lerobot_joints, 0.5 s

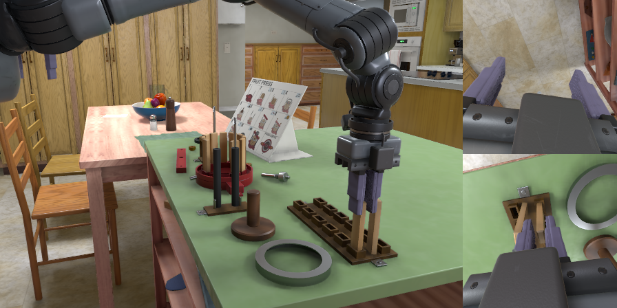R joints 124 56 97 78 57 25 -80, 71 -792 107, 0 1 -100, -49 87 1, 18. L joints 156 7 -138 120 -29 42 -162, 387 63 298, 0 0 -100, 0 -100 0, 94. Torso joints 563. Base. Camera -613 -698 380, 94 19 -27, 20 -98 0
{"right_j1.pos": 123.9, "right_j2.pos": 56.4, "right_j3.pos": 97.4, "right_j4.pos": 78.2, "right_j5.pos": 57.3, "right_j6.pos": 25.0, "right_j7.pos": -79.9, "right_grip.pos": 20, "left_j1.pos": 156.2, "left_j2.pos": 7.1, "left_j3.pos": -137.7, "left_j4.pos": 120.1, "left_j5.pos": -28.8, "left_j6.pos": 42.4, "left_j7.pos": -162.0, "left_grip.pos": 100, "t1.pos": 563.3, "forward.pos": 0.0, "left.pos": 0.0, "turn_left.pos": 0.0}

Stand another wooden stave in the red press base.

{"right_j1.pos": 123.4, "right_j2.pos": 56.8, "right_j3.pos": 98.2, "right_j4.pos": 78.1, "right_j5.pos": 56.8, "right_j6.pos": 24.7, "right_j7.pos": -80.1, "right_grip.pos": 0, "left_j1.pos": 156.2, "left_j2.pos": 7.1, "left_j3.pos": -137.7, "left_j4.pos": 120.1, "left_j5.pos": -28.7, "left_j6.pos": 42.4, "left_j7.pos": -162.0, "left_grip.pos": 100, "t1.pos": 563.4, "forward.pos": 0.1, "left.pos": 0.1, "turn_left.pos": 0.0}
